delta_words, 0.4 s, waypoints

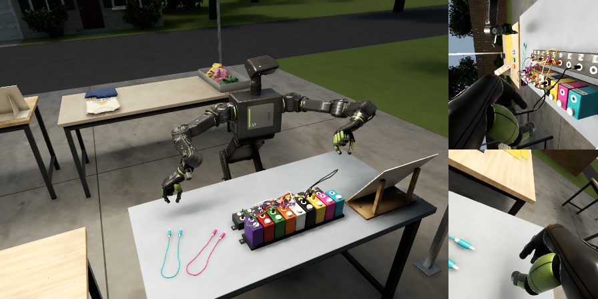R -261 837 1055, -1 100 -5, -100 -1 -6, 12, tips 15 28 125, 15 66 126, 6 44 74, -10 40 66, -22 39 60. L 493 659 1128, -6 70 -71, 100 1 -8, 13, tips 15 -27 124, 16 -66 126, 7 -44 74, -10 -40 66, -21 -39 59. Base. Camera 935, -2 49 87, 100 4 0

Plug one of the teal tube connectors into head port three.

R left 6 down 9 near 10 tipaway 0 open 1t500499500i500500501m499500500r500500500l500500500 L left 8 down 4 near 11 ccw 1 open 1t500499500i500500500m500500500r500500500l500500500 B542451520
